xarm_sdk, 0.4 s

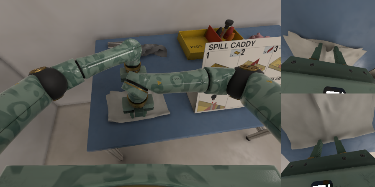R 347 10 30, -1 0 -100, 14 -99 0, 39. L 485 30 22, -17 -1 -99, 13 -99 -1, 38. Base. Head 0 57. Camera 125 0 542, 54 0 -84, 0 -100 0
right.set_servo_cartesian([346.7, 9.6, 30.4, -179.9, 0.7, 8.0])
right.set_gripper_position(303)
left.set_servo_cartesian([485.4, 30.5, 22.3, -179.5, 9.8, 7.8])
left.set_gripper_position(294)
base.move(0.0, 0.0, 0.0)
head.move(-0.1, 57.2)

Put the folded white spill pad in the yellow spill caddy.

right.set_servo_cartesian([347.9, 11.1, 21.3, -179.9, 0.6, 8.0])
left.set_servo_cartesian([484.6, 30.8, 17.4, -179.5, 9.8, 8.3])
base.move(0.1, 0.1, 0.0)
